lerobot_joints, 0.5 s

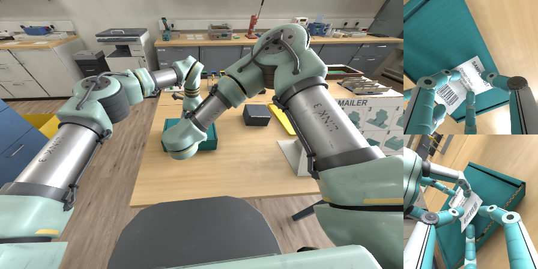R joints 112 0 -122 120 -159 106 95, 516 -17 104, 76 -17 -63, -64 -4 -77, 32, tips 0 -22 146, 21 12 147, -22 12 146. L joints 97 1 -98 57 -113 105 20, 591 -19 92, 1 0 -100, 100 -4 1, 43, tips 0 29 146, 26 -15 147, -25 -15 147. Torso joints 325. Base. Head -6 46. Camera 104 -8 511, 69 -7 -72, -10 -100 0
{"right_j1.pos": 112.0, "right_j2.pos": 0.4, "right_j3.pos": -122.4, "right_j4.pos": 120.0, "right_j5.pos": -158.6, "right_j6.pos": 106.0, "right_j7.pos": 94.9, "right_grip.pos": 22, "right_thumb_x.pos": 0.0, "right_thumb_y.pos": -21.9, "right_thumb_z.pos": 146.2, "right_index_x.pos": 21.4, "right_index_y.pos": 12.0, "right_index_z.pos": 146.6, "right_middle_x.pos": -22.1, "right_middle_y.pos": 11.7, "right_middle_z.pos": 145.5, "left_j1.pos": 96.8, "left_j2.pos": 1.0, "left_j3.pos": -98.1, "left_j4.pos": 57.2, "left_j5.pos": -113.4, "left_j6.pos": 104.5, "left_j7.pos": 20.1, "left_grip.pos": 30, "left_thumb_x.pos": 0.0, "left_thumb_y.pos": 29.4, "left_thumb_z.pos": 146.3, "left_index_x.pos": 25.7, "left_index_y.pos": -14.6, "left_index_z.pos": 146.8, "left_middle_x.pos": -25.4, "left_middle_y.pos": -15.2, "left_middle_z.pos": 146.9, "t1.pos": 325.1, "forward.pos": 0.0, "left.pos": 0.0, "turn_left.pos": 0.0, "pan.pos": -5.7, "tilt.pos": 45.8}

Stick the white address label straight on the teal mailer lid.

{"right_j1.pos": 112.8, "right_j2.pos": 3.4, "right_j3.pos": -114.9, "right_j4.pos": 121.4, "right_j5.pos": -146.4, "right_j6.pos": 104.9, "right_j7.pos": 88.9, "right_grip.pos": 20, "right_thumb_x.pos": 0.0, "right_thumb_y.pos": -22.6, "right_thumb_z.pos": 145.8, "right_index_x.pos": 19.1, "right_index_y.pos": 11.1, "right_index_z.pos": 146.7, "right_middle_x.pos": -19.2, "right_middle_y.pos": 11.1, "right_middle_z.pos": 146.6, "left_j1.pos": 95.9, "left_j2.pos": 0.8, "left_j3.pos": -98.3, "left_j4.pos": 56.5, "left_j5.pos": -113.4, "left_j6.pos": 104.2, "left_j7.pos": 19.7, "left_grip.pos": 38, "left_thumb_x.pos": 0.0, "left_thumb_y.pos": 31.8, "left_thumb_z.pos": 147.3, "left_index_x.pos": 33.5, "left_index_y.pos": -15.7, "left_index_z.pos": 148.8, "left_middle_x.pos": -30.7, "left_middle_y.pos": -17.3, "left_middle_z.pos": 148.7, "t1.pos": 324.8, "forward.pos": 0.0, "left.pos": 0.0, "turn_left.pos": 0.0, "pan.pos": -5.7, "tilt.pos": 45.8}
